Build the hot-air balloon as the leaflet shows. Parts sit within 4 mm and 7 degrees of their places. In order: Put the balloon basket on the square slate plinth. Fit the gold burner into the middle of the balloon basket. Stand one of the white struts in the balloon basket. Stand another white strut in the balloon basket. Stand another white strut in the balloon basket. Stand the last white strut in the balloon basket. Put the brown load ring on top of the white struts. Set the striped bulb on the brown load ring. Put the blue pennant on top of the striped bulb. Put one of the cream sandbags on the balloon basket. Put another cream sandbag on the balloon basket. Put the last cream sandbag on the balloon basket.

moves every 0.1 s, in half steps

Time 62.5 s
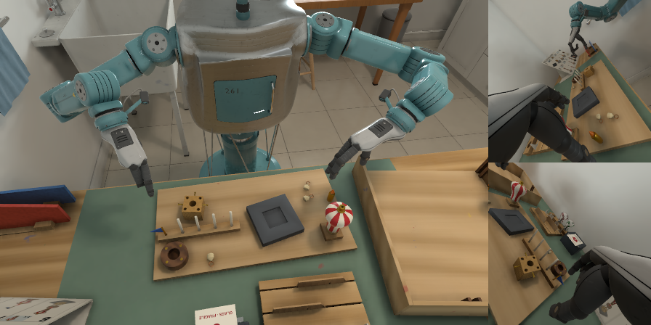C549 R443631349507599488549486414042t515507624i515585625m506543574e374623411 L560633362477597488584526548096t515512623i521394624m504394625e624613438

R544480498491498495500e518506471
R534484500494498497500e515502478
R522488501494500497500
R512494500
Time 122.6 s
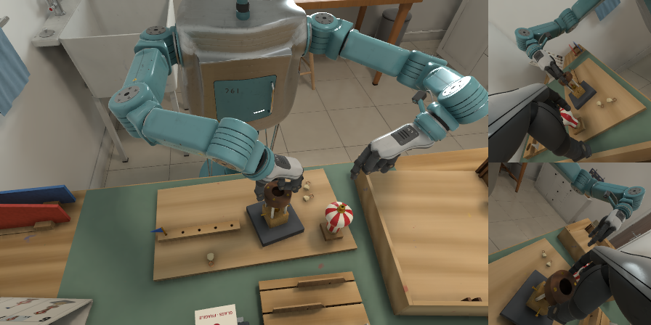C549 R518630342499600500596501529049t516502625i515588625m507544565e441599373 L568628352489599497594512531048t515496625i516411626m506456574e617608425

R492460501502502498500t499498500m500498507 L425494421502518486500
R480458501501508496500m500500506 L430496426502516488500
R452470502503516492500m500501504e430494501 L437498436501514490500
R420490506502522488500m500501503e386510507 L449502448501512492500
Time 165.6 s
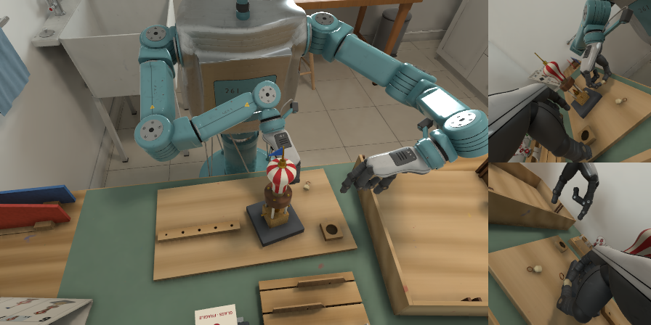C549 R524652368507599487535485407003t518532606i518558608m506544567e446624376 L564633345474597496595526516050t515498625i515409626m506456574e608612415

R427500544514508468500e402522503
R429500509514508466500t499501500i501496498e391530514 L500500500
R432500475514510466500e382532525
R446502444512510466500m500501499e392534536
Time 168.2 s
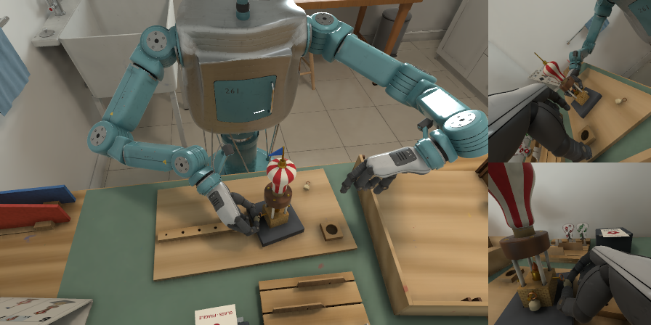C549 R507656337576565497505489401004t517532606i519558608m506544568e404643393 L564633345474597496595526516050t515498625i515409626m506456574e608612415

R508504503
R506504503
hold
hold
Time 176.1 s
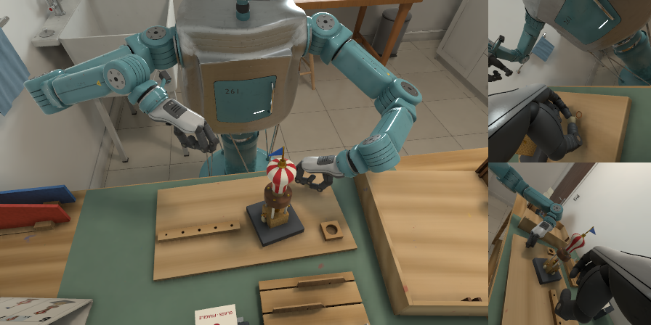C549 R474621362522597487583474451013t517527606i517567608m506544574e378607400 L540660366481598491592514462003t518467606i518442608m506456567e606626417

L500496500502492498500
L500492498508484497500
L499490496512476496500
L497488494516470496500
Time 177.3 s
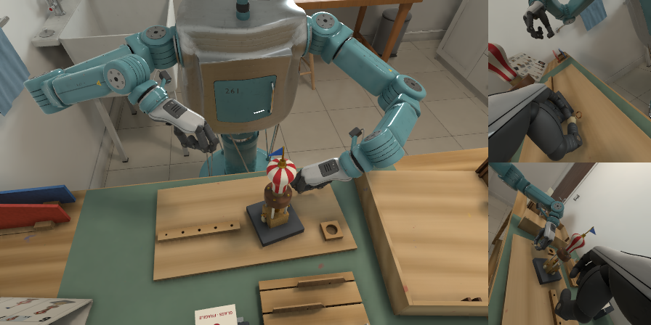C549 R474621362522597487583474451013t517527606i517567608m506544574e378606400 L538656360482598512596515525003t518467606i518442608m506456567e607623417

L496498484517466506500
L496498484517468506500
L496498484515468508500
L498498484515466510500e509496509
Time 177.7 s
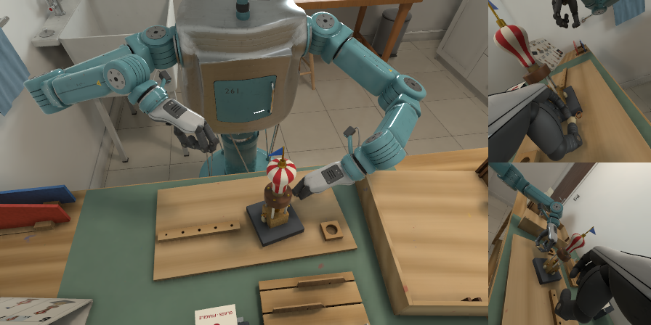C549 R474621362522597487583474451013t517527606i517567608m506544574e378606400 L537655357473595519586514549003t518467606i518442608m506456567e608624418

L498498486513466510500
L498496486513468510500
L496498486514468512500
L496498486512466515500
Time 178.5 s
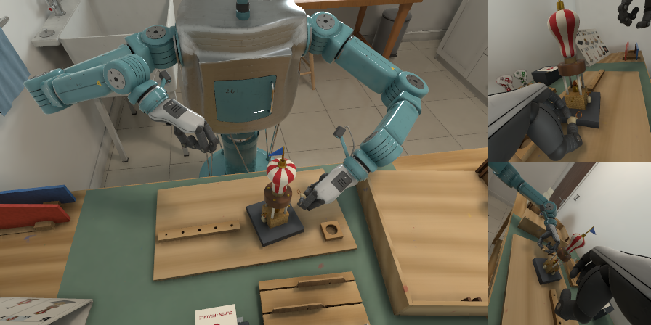C549 R474621362522597487583474451013t517527606i517567608m506544574e378606400 L535654351447583516549515586003t518467606i518442608m506456567e612625424

L496498488508466515500
L497500490506466517500
L497500490504466518500e512498517
L496500488504466518500
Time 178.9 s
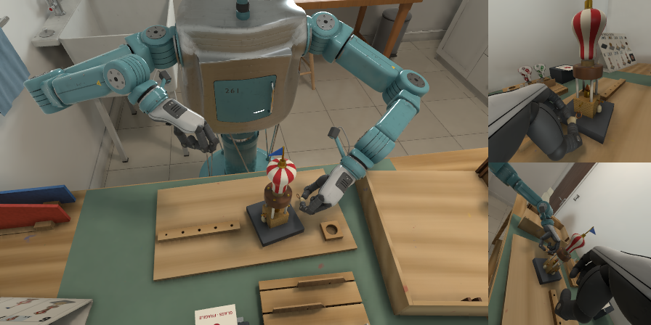C549 R474621362522597487583474451013t517527606i517567608m506544574e378606400 L533654348434575505524514596003t518467606i518442608m506456567e615625427

L494500489504466518500
L493504493504468518500
L491504495502470518500
L491504495500472516500
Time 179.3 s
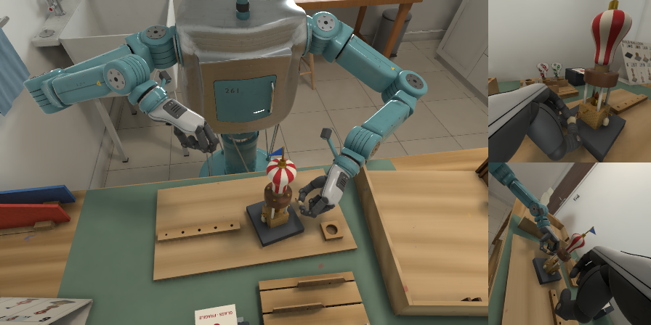C549 R474621362522597487583474451013t517527606i517567608m506544574e378606400 L532653346426566491499513599003t518467606i518442608m506456567e615629430

L492504497500478512500
L494504497499482510500
L498504498499486506500
L498502498499492504500
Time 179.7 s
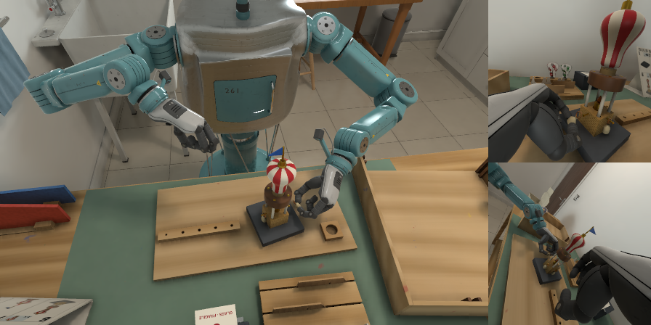C549 R474621362522597487583474451013t517527606i517567608m506544574e378606400 L530654345423560480485513598003t518467606i518442608m506456567e613636432

hold
hold
hold
L500502500
L496504501502498500500
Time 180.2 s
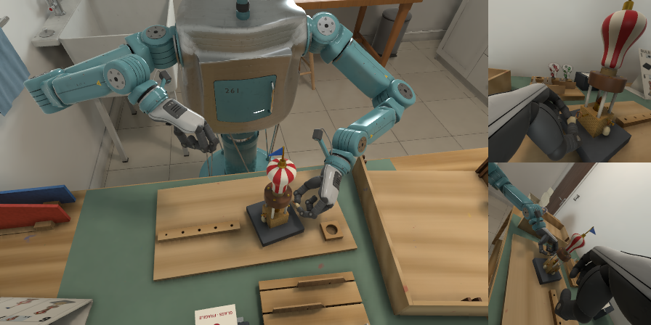C549 R474621362522597487583474451013t517527606i517567608m506544574e378606400 L530654345423560479483513598003t518467606i518442608m506456567e612637433

L492504499
L490504497
L492504497
L492504497
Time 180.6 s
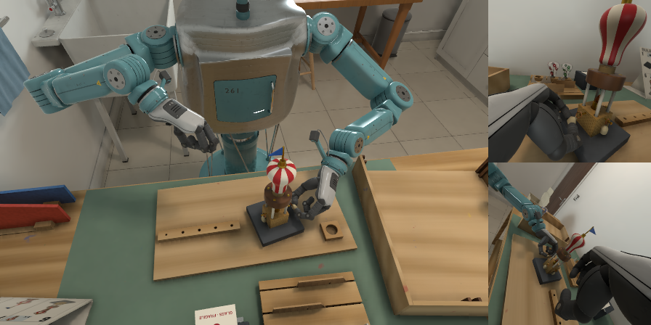C549 R474621362522597487583474451013t517527606i517567608m506544574e378606400 L528655345423560478483513598003t518467606i518442608m506456567e611639432

L492504497
L494506497
L496504497
hold
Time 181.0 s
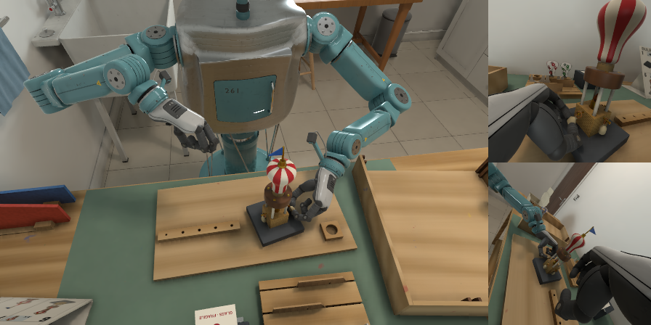C549 R474621362522597487583474451013t517527606i517567608m506544574e378606400 L527656344423560478483513598003t518467606i518442608m506456567e610640431

hold
hold
Li500501500m500500499
Lt500499500i500501500m500500501
Lt500501500i500499500m500500501
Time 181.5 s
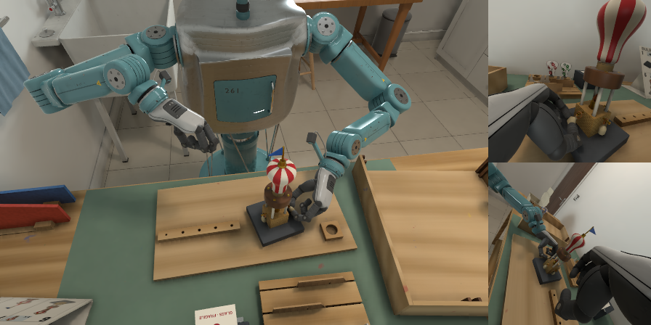C549 R474621362522597487583474451013t517527606i517567608m506544574e378606400 L527656344423560478483513598003t518467606i518441608m507456567e609640431

Lt500502500i500498499m500500501
Lt500503500i500497499
Lt500504500i499495500
Lt500505501i499493500m500500503
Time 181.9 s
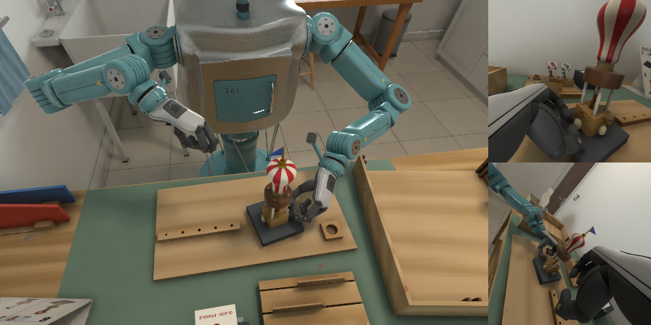C549 R474621362522597487583474451013t517527606i517567608m506544574e378606400 L527656344423560478483513598008t518470607i518438608m507456568e609640431

Lt499503500i499495500m500500505
Lt500501500
Lm500500503
hold
hold
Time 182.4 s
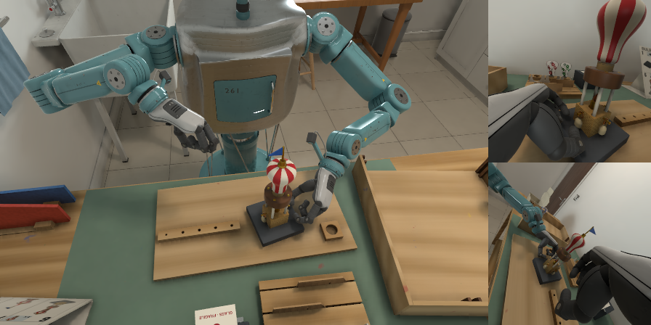C549 R474621362522597487583474451013t517527606i517567608m506544574e378606400 L527656344423560478483513598013t517473607i517433608m507456573e609640431

L513490506m500500501
L528478513500500498500
L532474512499506494500
L528476511500514488500
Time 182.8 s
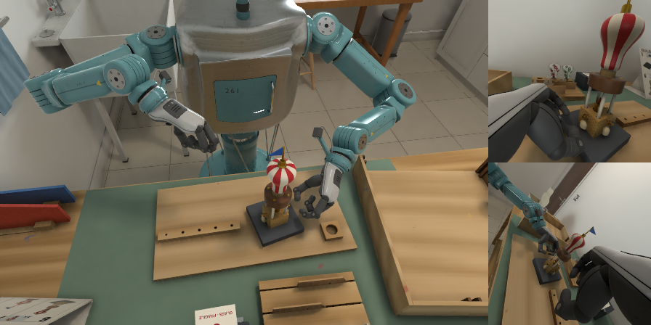C549 R474621362522597487583474451013t517527606i517567608m506544574e378606400 L531653346424561479484513598013t518473607i517433608m507456574e613636433

L525478509500522482500e529434494
L526476511497526478500
L528476511497528476500
L526476513495528476500
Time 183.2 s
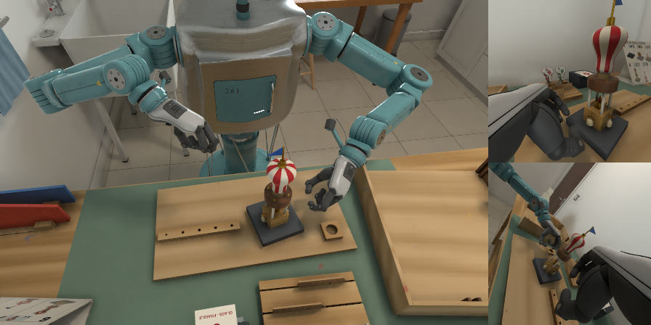C549 R474621362522597487583474451013t517527606i517567608m506544574e378606400 L537648348431572491504516599013t518473607i517433608m507456574e619623432

L526476513495528476500
L526476515493530477500
L524476515491530477500
L524476515489528477500
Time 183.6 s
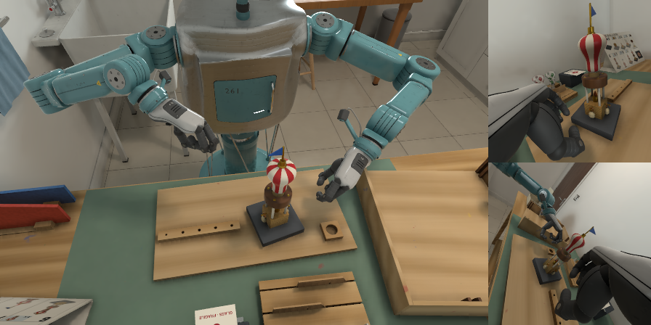C549 R474621362522597487583474451013t517527606i517567608m506544574e378606400 L543643352444583500527518595013t518473607i517433608m507456574e620617432

L524476515487528477500
L524476515487530479500
L524476515487530479500
L524478515485528480500
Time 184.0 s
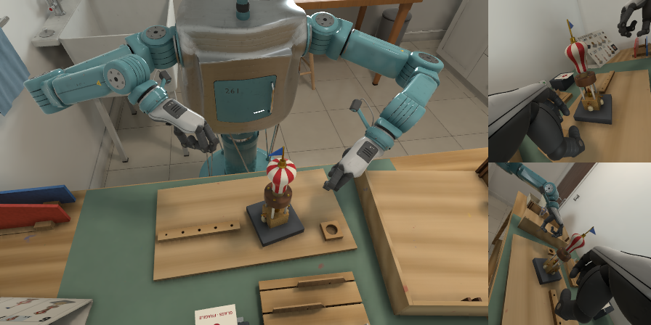C549 R474621362522597487583474451013t517527606i517567608m506544574e378606400 L549639355458591502549521584013t518473607i517433608m507456574e621614433

L526478515484528482500
L526478517482528484500
L526478517482528484500
L524480517482528484500e508486511
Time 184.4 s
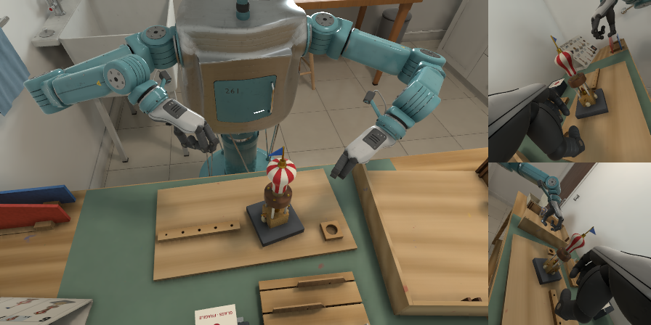C549 R474621362522597487583474451013t517527606i517567608m506544574e378606400 L555634358470595497568524569013t518473607i517433608m507456574e623612435

L524482515482526486500
L522486515483524490500
L516496512485520492500
L511506507489514493500
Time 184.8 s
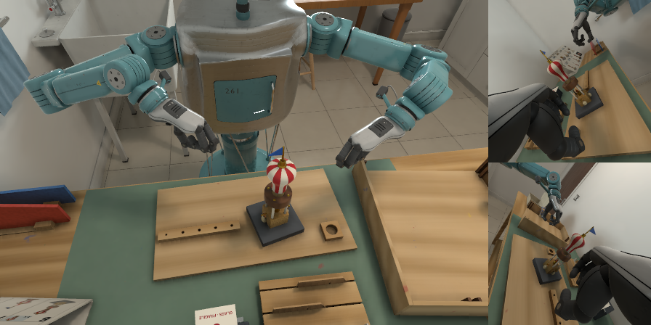C549 R474621362522597487583474451013t517527606i517567608m506544574e378606400 L559631361476597490581526553013t518473607i517433608m507456574e624610437

L506508503494510497500
L502506502496506499500
hold
hold
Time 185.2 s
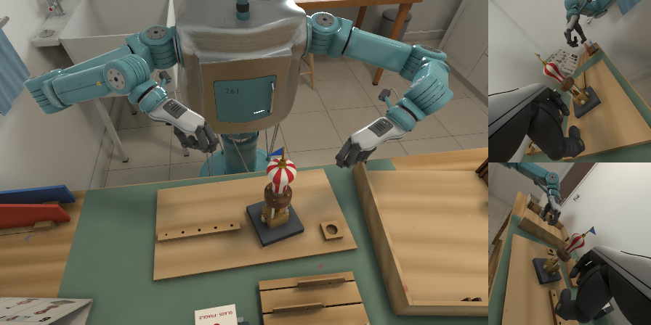C549 R474621362522597487583474451013t517527606i517567608m506544574e378606400 L560633362478597487584526548013t518473607i517433608m507456574e624611438

L500502500
hold
hold
hold
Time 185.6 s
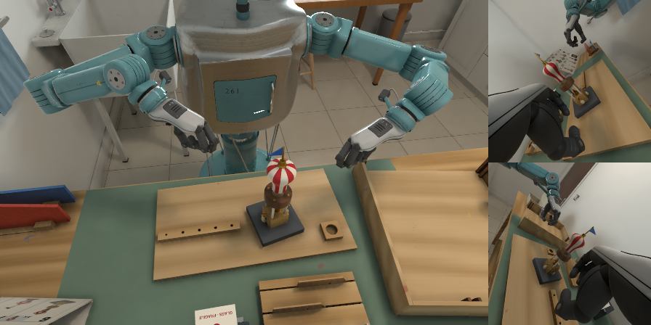C549 R474621362522597487583474451013t517527606i517567608m506544574e378606400 L560633362478597487584526548013t518473607i517433608m507456574e624611438

hold
hold
hold
hold
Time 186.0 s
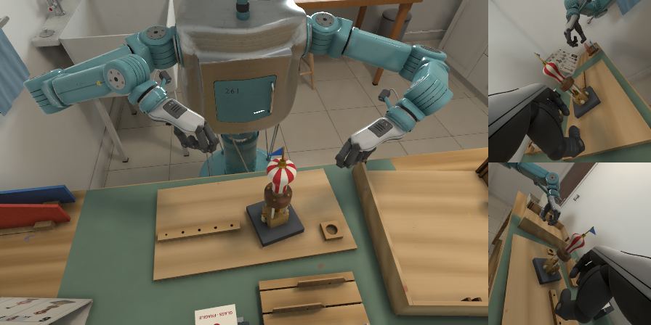C549 R474621362522597487583474451013t517527606i517567608m506544574e378606400 L560633362478597487584526548013t518473607i517433608m507456574e624611438

hold
hold
hold
hold
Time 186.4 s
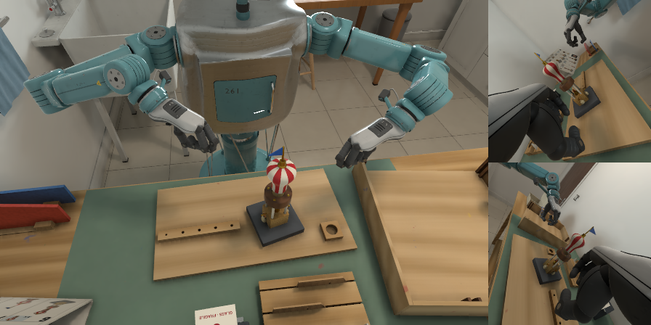C549 R474621362522597487583474451013t517527606i517567608m506544574e378606400 L560633362478597487584526548013t518473607i517433608m507456574e624611438

done
